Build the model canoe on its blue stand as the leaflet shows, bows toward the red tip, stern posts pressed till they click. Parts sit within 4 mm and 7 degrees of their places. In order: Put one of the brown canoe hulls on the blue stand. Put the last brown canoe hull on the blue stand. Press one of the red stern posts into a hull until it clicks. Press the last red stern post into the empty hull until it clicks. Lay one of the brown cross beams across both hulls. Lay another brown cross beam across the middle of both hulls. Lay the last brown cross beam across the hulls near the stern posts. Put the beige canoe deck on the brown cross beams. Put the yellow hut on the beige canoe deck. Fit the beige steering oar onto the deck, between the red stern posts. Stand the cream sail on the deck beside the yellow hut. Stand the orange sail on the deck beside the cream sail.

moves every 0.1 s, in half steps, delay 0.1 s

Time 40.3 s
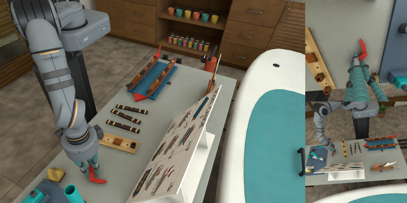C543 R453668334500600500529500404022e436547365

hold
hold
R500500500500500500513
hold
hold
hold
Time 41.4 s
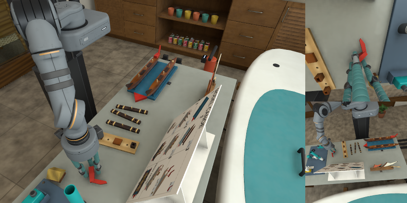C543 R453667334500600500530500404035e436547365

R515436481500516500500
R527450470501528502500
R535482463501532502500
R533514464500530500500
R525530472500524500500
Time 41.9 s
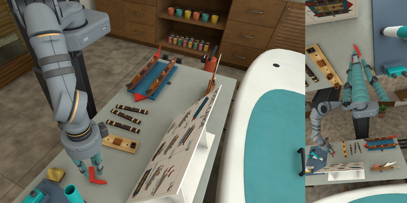C543 R460655327500600500510500400035e438541366

R517528479500518500500
R511518488
hold
hold
hold
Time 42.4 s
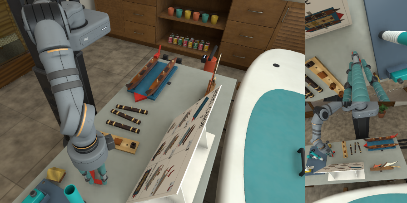C543 R463660323500600501499501400035e442549363

R499518498500502500500
R499536496500504500495
R498540499
R498530499498502501466
R500516500
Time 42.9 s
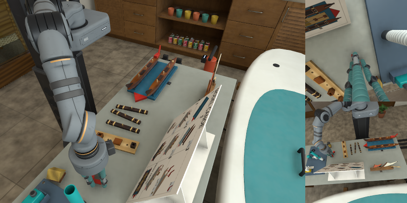C543 R462668323500600500497500400027e443555362

hold
R502502499
hold
hold
R502500501501498498500
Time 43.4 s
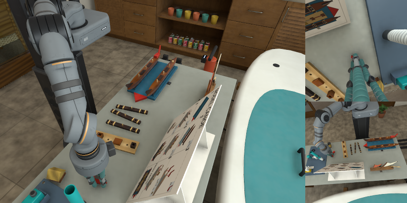C543 R463668323499600500496500400020e443555362

R516484518502496493500
R530468539506494490500
R547462562508490485500
R560468579511486480500
R566474585512484478500e498472530
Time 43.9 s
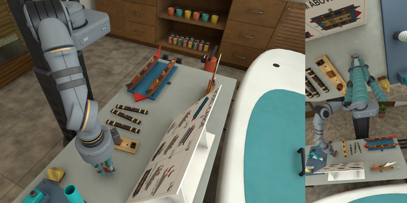C543 R473661336511599505505505400019e443545366

R566474587514484475500
R564472586514486475500
R566474585514486475500
R568476587514484475500
R569478589514484475500
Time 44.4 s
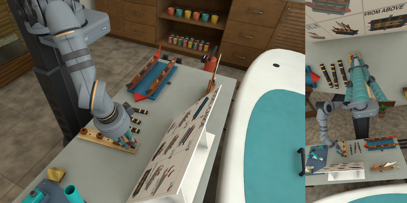C543 R491654359530594519521513403019e444540375

R568482587514486477500
R566486587516486477500
R569490589516484477500
R569492589516484477500
R569496589515484479500
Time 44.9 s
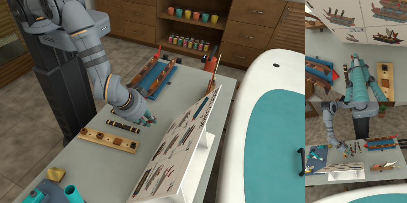C543 R510650384544582536538519410019e450544381

R567500589517484479500
R569504589517486479500
R568508587517486481500
R567512589518486482500
R566516587520486482500
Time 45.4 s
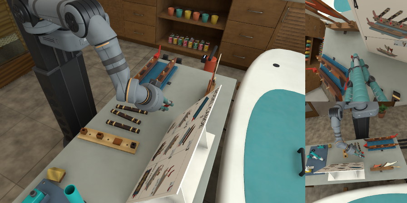C543 R526652405550568553553524419019e458553386

R564518588519484480500
R564520586519486480500
R566520587518486482500
R566520585518486482500
R563520584518488484500
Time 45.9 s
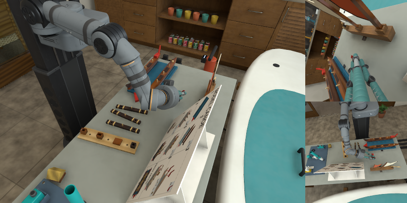C543 R546657432550547573570527434019e475577394

R557518575517488485500
R544514558511492488500
R530514541508496491500
R514516521505498495500
R504518505
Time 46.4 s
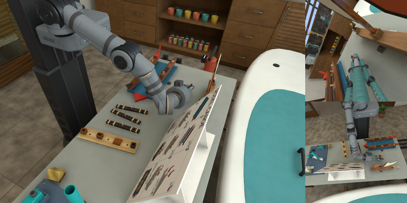C543 R556661446548534581578527443019e483593402

hold
R500504500
hold
hold
R500502500500500500512
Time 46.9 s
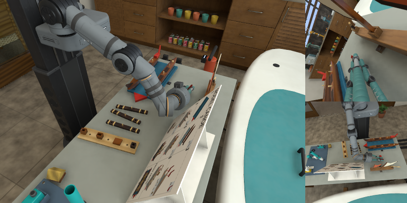C543 R556663446548534581577527443019e483595402

hold
hold
R501498498
hold
hold
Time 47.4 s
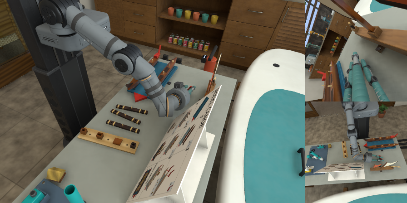C543 R556663446548534581577527443031e483595402

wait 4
R490494486
R476484461
R461472443494498502510
R451462439485494506500
R457458458475490513500
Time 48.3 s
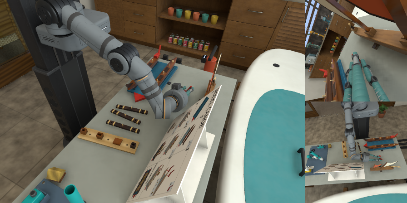C543 R551660438548536580577526442032e479590397

R472464496462484519500
R485474527453482524500
R490482538449482525500
R492488538448482521500
R493494535447482519500
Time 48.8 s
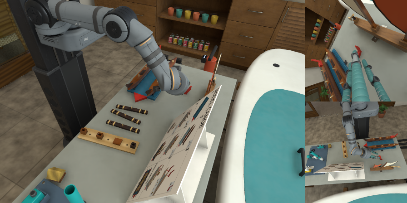C543 R544651438528573563581518444041e482555407

R496500537447482519500
R498506536447482519500e544444596
R498510536447484517500e545460601
R497510532446484515500
R499510527454486513500
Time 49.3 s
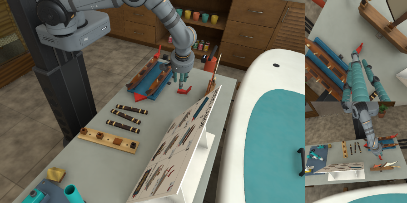C543 R542651447508596528586507450041e492542426

R502510522463488508500
R502506514476492505500
R500502506
R498500501496500501500
hold
